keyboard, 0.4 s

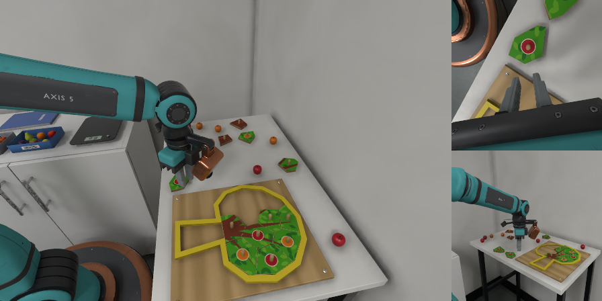R -127 429 444, -3 100 1, 51 0 86, 22. Base. Camera 483, -2 60 80, 100 4 0

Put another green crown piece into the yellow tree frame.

> a17 f1 w18 q2 l1
